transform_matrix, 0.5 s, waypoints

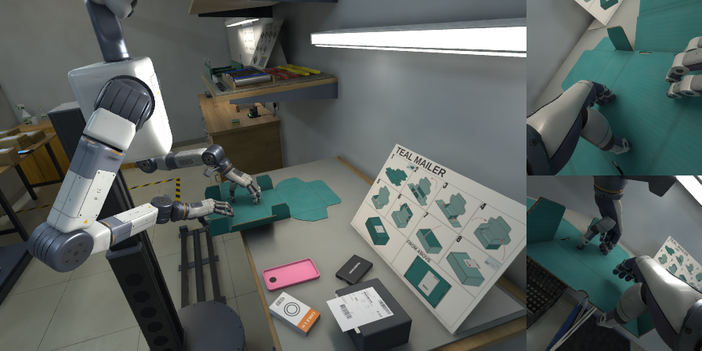R 227 -46 927, 46 7 -88, 87 14 47, 84, tips 15 -3 124, 21 96 125, 4 96 125, -12 97 122, -27 96 107. L 343 42 930, 1 -1 -100, -86 52 -2, 83, tips 16 4 124, 21 -95 126, 4 -93 125, -12 -97 122, -27 -97 106. Base. Camera 223 -960 1540, 18 87 -45, 96 -26 -11
right matrix: -0.157 0.873 0.462 0.227 0.988 0.139 0.072 -0.046 -0.002 0.468 -0.884 0.927; gripper: 0.084; thumb: 0.015 -0.003 0.124; index: 0.021 0.096 0.125; middle: 0.004 0.096 0.125; ring: -0.012 0.097 0.122; little: -0.027 0.096 0.107
left matrix: -0.518 -0.855 0.014 0.343 -0.855 0.518 -0.014 0.042 0.004 -0.019 -1.000 0.930; gripper: 0.083; thumb: 0.016 0.004 0.124; index: 0.021 -0.095 0.126; middle: 0.004 -0.093 0.125; ring: -0.012 -0.097 0.122; little: -0.027 -0.097 0.106
base: 0.000 0.000 0.000

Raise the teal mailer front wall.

right matrix: -0.167 0.973 0.157 0.249 0.986 0.165 0.024 -0.041 -0.003 0.158 -0.987 0.953; gripper: 0.074; thumb: 0.014 0.001 0.124; ring: -0.012 0.096 0.122; little: -0.027 0.097 0.106
left matrix: -0.518 -0.855 0.015 0.342 -0.856 0.518 -0.012 0.043 0.003 -0.019 -1.000 0.920; gripper: 0.081; thumb: 0.015 0.001 0.124; index: 0.021 -0.095 0.125; middle: 0.004 -0.095 0.125; ring: -0.013 -0.097 0.122
